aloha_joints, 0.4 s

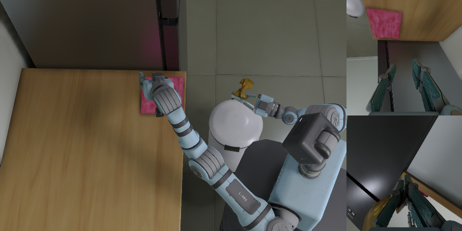R joints -37 37 121 71 21 -69, 373 -309 828, 99 8 8, -3 88 -47, 1. L joints 103 -17 43 21 -97 -26, 587 -44 1203, 57 -50 -65, 76 61 20, 40. Torso joints 213. Camera 109 625 2555, 23 -39 -89, -89 -45 -4
[1.800, -0.295, 0.750, 0.366, -1.700, -0.457, 0.33, -0.646, 0.641, 2.112, 1.239, 0.358, -1.209, 0.01, 0.213]

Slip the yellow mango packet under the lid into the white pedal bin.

[1.800, -0.295, 0.752, 0.365, -1.702, -0.457, 0.33, -0.754, 0.638, 1.950, 1.058, 0.492, -1.626, 0.00, 0.213]
